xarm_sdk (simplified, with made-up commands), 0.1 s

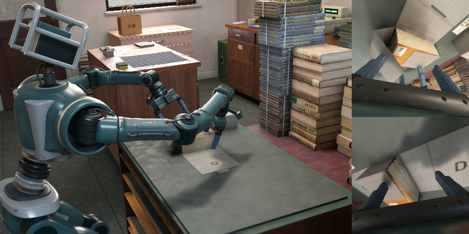R 593 -157 74, -11 32 -94, -44 -86 -24, 110. L 543 -4 126, 28 -48 -83, 96 9 27, 110. Base. Camera -401 -1331 726, 54 77 -34, 80 -59 -5
right.set_servo_cartesian([592.6, -156.9, 74.0, -165.4, 13.8, -23.6])
right.set_gripper_position(850)
left.set_servo_cartesian([542.8, -3.7, 126.3, 162.2, 29.1, 86.7])
left.set_gripper_position(850)
base.move(0.0, 0.0, 0.0)

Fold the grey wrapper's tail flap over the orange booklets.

right.set_servo_cartesian([592.0, -156.9, 67.4, -166.9, 14.2, -24.0])
left.set_servo_cartesian([547.7, -2.9, 125.2, 162.6, 29.5, 88.1])
